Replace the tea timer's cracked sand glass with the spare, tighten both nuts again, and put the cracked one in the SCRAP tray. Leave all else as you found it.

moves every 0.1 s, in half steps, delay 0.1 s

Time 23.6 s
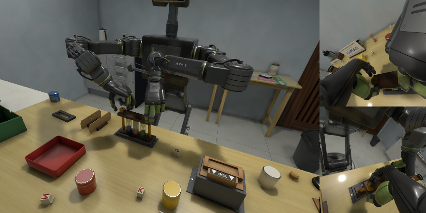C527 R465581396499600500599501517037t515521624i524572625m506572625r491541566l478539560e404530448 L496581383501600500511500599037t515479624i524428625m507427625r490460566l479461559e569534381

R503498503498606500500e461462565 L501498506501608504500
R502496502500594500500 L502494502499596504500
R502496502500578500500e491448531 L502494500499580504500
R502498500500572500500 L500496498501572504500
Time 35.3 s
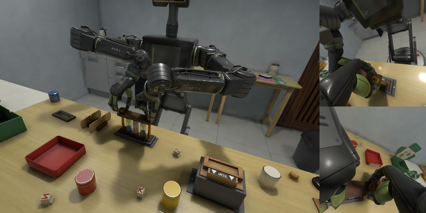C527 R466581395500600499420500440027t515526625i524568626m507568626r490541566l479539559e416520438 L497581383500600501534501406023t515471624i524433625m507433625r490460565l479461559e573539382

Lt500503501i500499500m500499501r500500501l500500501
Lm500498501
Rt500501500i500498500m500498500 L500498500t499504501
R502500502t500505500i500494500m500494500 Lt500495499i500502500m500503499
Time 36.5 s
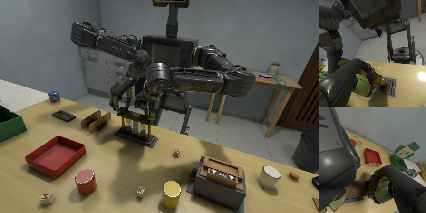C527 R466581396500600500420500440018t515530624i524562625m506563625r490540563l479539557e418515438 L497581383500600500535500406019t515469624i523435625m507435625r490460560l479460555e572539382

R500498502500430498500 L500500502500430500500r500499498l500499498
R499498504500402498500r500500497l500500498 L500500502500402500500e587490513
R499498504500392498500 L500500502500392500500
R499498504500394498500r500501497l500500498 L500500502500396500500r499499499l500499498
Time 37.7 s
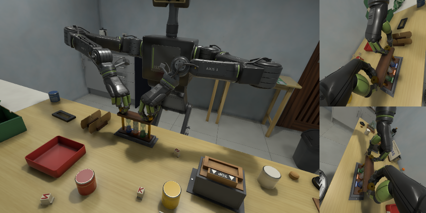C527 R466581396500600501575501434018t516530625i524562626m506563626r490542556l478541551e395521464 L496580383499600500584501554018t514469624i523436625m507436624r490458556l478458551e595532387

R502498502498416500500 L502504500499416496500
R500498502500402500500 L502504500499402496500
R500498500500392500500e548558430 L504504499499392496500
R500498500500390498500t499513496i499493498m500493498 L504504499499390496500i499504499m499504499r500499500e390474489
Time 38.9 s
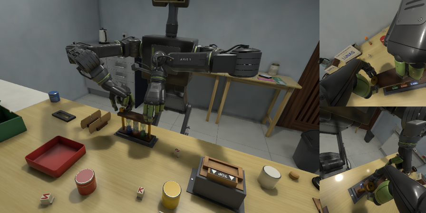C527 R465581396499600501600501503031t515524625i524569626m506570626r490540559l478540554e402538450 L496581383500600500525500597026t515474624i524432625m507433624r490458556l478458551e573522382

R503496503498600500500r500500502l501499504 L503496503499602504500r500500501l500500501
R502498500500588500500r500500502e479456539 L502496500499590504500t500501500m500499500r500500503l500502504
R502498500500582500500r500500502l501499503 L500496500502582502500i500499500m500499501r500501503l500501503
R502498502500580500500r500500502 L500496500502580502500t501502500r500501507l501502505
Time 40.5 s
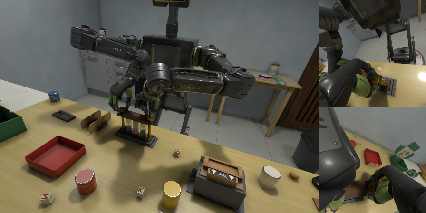C527 R466581395500600499420500440022t514527625i524563626m506564626r490540566l479539560e417519438 L497581383500600500533500406022t515472624i524434625m507435625r490460567l479461560e572540382

Rt501505499i500498499m500499499 L502500502500498500500t500495499i500502499m500503499r500499498l500500499
Rt501510498i499497498m500496498r500500498l500500498e502492500 L500500502500496500500t501490497i499505498m499506498r500500497l501500497
Rt502514497i499495498m500494498r500500497 Lt501492498i500504499m499504498r500500497
R500498502500498500500t501510497m500495498r500500497l501500497 Lt501492498i500505499m500505498r500500497l501500497
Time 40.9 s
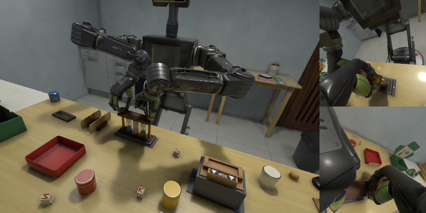C527 R466581396500600500420500440020t515528624i524561625m506563625r490540565l479539559e418516438 L497581383500600500534500406020t515471624i523435625m506436625r490460564l479461558e572540382

R500498502500488500500t501509498r500500497 L502498502500488500500r500500497l501500497
R500498502500452500500r500500497l501501497 L500498502500450500500t500492498r500500497
R499498504500414498500r500500497 L500498500500414500500i499504499r500500497l500500498
R499498504500394498500 L502498502500396500500e588494517
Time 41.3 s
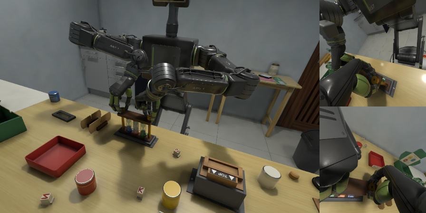C527 R466581395500600500444500417019t516528624i524561625m506563625r490540560l479540555e411515444 L497581383500600500564500423019t515470624i524436625m507436625r491460560l480461554e581541383

R499498504500390500500t499511497r500501497l500500498 L500500502500392500500t502491498r499500497l500499498
R499498504500400500500t499512497i499494498m500495498l500500498 L500500502500402500500t502490498i499505499m499505499r499499498
R499498504500410498500t499514496m500494498r500501498l500500498 L500500502500410500500t503488497i499506499m499506498r500499498
R500498502500416498500i498493498r499501498l500501499 L500500502500416500500t502489497l500499499e529474508
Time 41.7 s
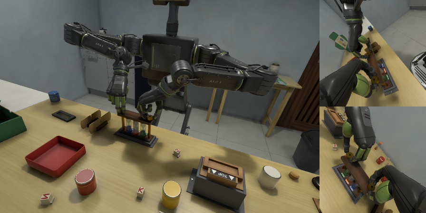C527 R466581396499600501508501400019t516529624i524561625m506563625r490541558l479540553e400517456 L497581383500600499598499479019t515470624i524436625m506437625r490460558l479460553e593538386

R498498502500422498500t499513497l500501499 L500500502502422500500t502488496r500499499
R498498502500426498500r500501499 L502500502502426498500l500499499e498500500
R498498500500428498500 L502502500500428498500r499499499l500499499
R500498500500428498500i499492497r500501499l500501499e497534495 L500502500500428498500t502490497r499499499
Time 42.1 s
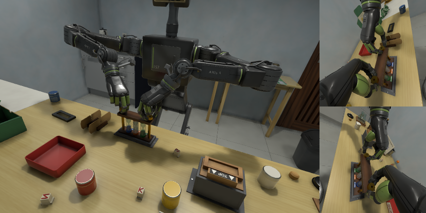C527 R466581396499600500561501421019t515529624i524562626m506563625r490542556l478541552e395520463 L497580383500600500593500536018t515470624i524436625m506437625r490459557l479459551e597535387

R502498502498428498500e498560489 L502502500500428498500t502488497i498506498r500499499
R502498502500422498500t498509497i499495498m500495498e508574473 L502502500499422496500r500498499
R500498500500408500500t499508498 L502504500499408496500
R500498500500396500500t499509497 L502504498499396496500i499506498e400492479
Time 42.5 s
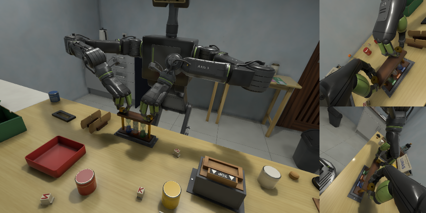C527 R466581396500600500597500475019t515528624i524562625m507563625r490543556l478542551e397533458 L496580383499600500552501586018t515470624i523436625m506437624r490457556l478458551e584535383

R500498500500390500500t499510497i499494498 L504504501501390496500
R500498500500402498500t500507498i500496499m500496499 L506502501499402496500t501492498i500504499m500503499e401450495
R502498502500444500500t500502500i500499500m500499500 L506502501498442498500t500498500i500501500m500501500e440440502
R502496502t500498500i500502500m500502500 Lt500501500i500498500m500498500e479462504
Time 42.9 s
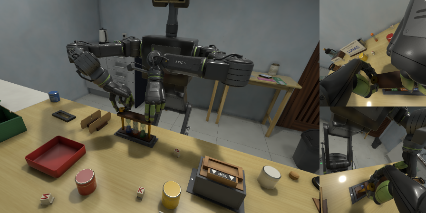C527 R466581396501600501593499536019t515528624i524562625m507563625r490543556l478542551e405536447 L496580383499600499493501600019t515471624i524437625m506437624r490457556l478458551e568530381

R502496502t500497500i500504500m500504500 L506500501t501503500i499496500m500496500
R502496500500514500500t500496500i500504500m500504500 L504498501502514498500e512480503
R500494500500556500500t500498500m500503500 L502496500502554498500
R500496502500592502500i500503500m500502500r500498503l500499501 L502496502502592500500
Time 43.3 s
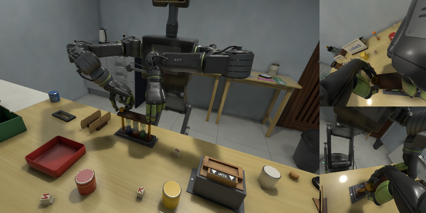C527 R466581396500600500595500530027t515525624i524566625m507567625r490543556l478542551e405536446 L496580383500600500498500600026t515475624i523433625m506434624r490457556l478458551e567524382

R501496504500606502500r500498506l501498505e448482571 L501496504500606502500
R503496503498604500500r500499504l500498504e460460565 L501496504500604502500i500499500m500499500r500502502l500501502
R503498503498592500500r500500506l501498504 L502496500502594502500i501499500m500498500r500501504l500501503
R502498502500584500500l501499504 L500496498501584504500r500503504l500501503
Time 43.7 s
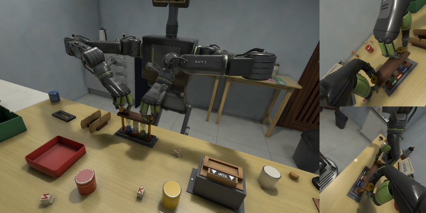C527 R466580396499600500590501457029t515524624i524568625m507569625r490541561l478540555e396531460 L497580383501600500567499574027t515474624i523432625m506433624r490458557l478459552e586525384

R502498500500578500500r500500504 L500496500501578504500r500503503
R502500502500576500500l500500503e497490505 L500496500502576502500m501499501r500502504l501502503
R502500502500576500500 L498494500499574504500r500500502l501502503
R500498500500576500500 L498496500499574504500t500501500i500499500r500500502l501501503
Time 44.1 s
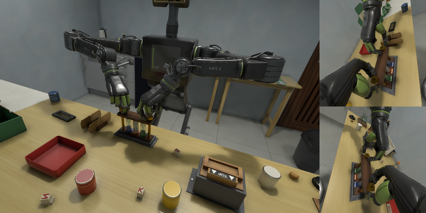C527 R466581396500600501552501415029t515524624i524568625m507569625r490541565l479539559e394526464 L497580383501600500597499525028t515475624i524432625m506431625r490461562l478461556e596527387

R500498500498580500500 L500498500500578502500r500500502
R502496500498582500500 L500498502498582502500r500500502l500500502
R502498500500590502500 L502498502498590502500r500500502
R500498500502602502500 L502498502500602500500e432550481
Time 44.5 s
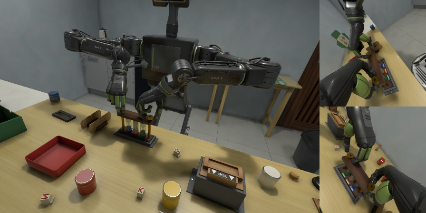C527 R466580396500600500486500401029t515524624i524568625m507569625r490541566l479539560e400525454 L497580383500600499591499459029t515475624i524431625m507431625r490461565l479462559e591533385

R500500500500610502500t501503500i500498500m500498500 L500498502500610500500t500499500m500502499r500499501l500499501
R502502500500612502500t501508499i499496499m500496499r500500499l500501498e583480419 L499500504500612502500t500494499i500502500m499504499r500499499l500499499
R502502502500588502500t500503500i500498500m500498500r500499500l500501500e571466444 L501500504500588502500t500499500i500500501m500501500r500499501l500500501e420498491
R502496502500544502500t500499500i500501500m500501500 L501496504498544500500t500494499i500503500m500503500r500500499l501500499
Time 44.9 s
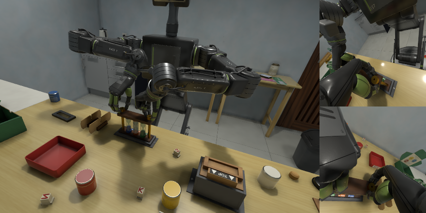C527 R466581395500600500426500433023t515528624i523566625m507566625r490541565l478539559e412523440 L496581383499600501543501410025t515472624i524432625m506433625r490460565l478461559e577539382

R501496504r500500501 Lt500500501i500501500m500500501r500500501l501500501
Lt500502501m500499500
R500500502 Ll500500501
Lm500499500
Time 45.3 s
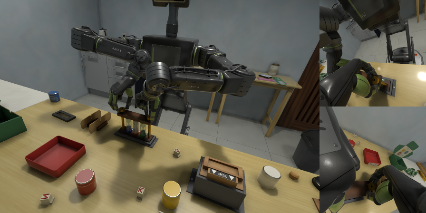C527 R466581396500600499419500442026t515526624i524567625m507568625r490540566l478540560e417520437 L497580384500600500533500405025t515473624i524433625m506433625r490460566l479461560e572538382

hold
hold
R500500502
hold
hold
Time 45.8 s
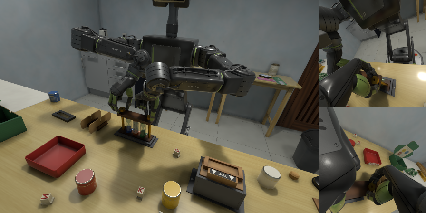C527 R466581396500600500419500441026t515526624i524567625m507568625r490540566l478540560e417520437 L497580383500600500533500406026t515474624i524433625m506432625r490460566l479461560e572538382

hold
Rt500504500i500496500m500495500e502490500 L500500502t500495500i500505500m500505500
R502498502500498500500 L500500502500498500500
R502498502t500504500i500496500m500495500e502482502 L502500502t500495500i499500500m500505500
Rt500499500i500496500m499500500e503480503 L502500502500498500500t500497499i499501499m500501499
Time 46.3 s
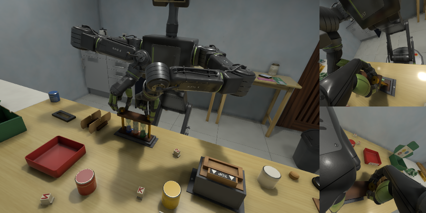C527 R466581396500600500419500441021t515528624i524564625m507565626r490540566l478540560e417518437 L497581383500600500534500406021t515471625i524435626m506436626r490460566l479461560e572538382

Ri500495500 Lt501492498i499504499m500504498r500500498l500500498
R500500500500498500500t500504499i500499500m500497499 Lt501487496i500507498m500506497r500500497
Rt501510498i499498499m500494498r500500498l501500498 L500498502500498500500t501490497i500505499m500505498r500500497l501500497
R500498502500492500500r500500497 L500498502500490500500i499505499r500500497
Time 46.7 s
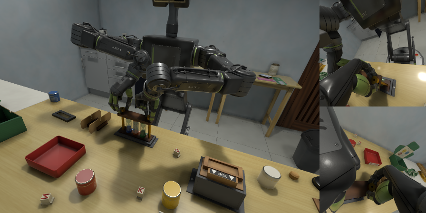C527 R466581395500600500420500440021t515528624i524562626m506564625r490540566l478540560e418516438 L497581383500600500534500406019t515470624i524436625m507436625r490460564l479461558e572538382

R499498504500456500500t501510498i499497499r500500497l501500497 L500498502500456500500t501490497i499505499r500500497l501499497
R499498504500416498500t500510497r500500497 L500500500500416500500r500500497
R499498504500396498500r500500497l500500498 L502500500500396500500r500500497l500500498e587490514
R499498504500392500500t499511497i499495498m500494498r500500497l500500498 L502500502500392500500t502488497i499507498m499506498r500499497l500500498
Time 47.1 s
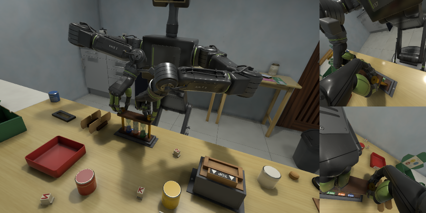C527 R466581395500600500443500418019t516529624i523563625m506563625r490540563l479540557e411516443 L497581383500600500563500422019t515470624i524436625m507436625r490460561l479460555e581539383

R499496504500400500500t499512497i499494498r500500497l500500498e437516574 L500500502500402500500t502487497m499507498l500500498e566470518
R500498502500410498500t499513497i499493498m500493498l500501498 L500500500500412500500t502486496r500499498l500499498
R498498500500418498500m500493497r500501497l500501498 L500500500502418500500
R500498502500422498500l500501498e480504535 L502502502502422498500r499499498l500499499
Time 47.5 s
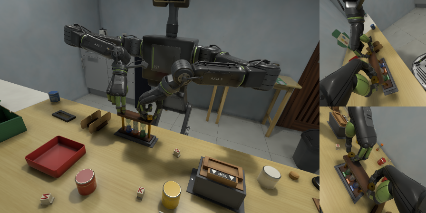C527 R466581396499600501521501402019t516530624i523563625m506563625r490540559l479540554e396520461 L496581383500600499600500492018t516469624i524436625m506436625r490459557l479460552e596532387

R500498502500426498500 L502502502500426498500e500498500
R500498500498428498500r499501499l500501498 L502502502500428498500
R500498500498428498500 L502502500500428498500
R500496500498426498500e498556489 L502504500499428496500
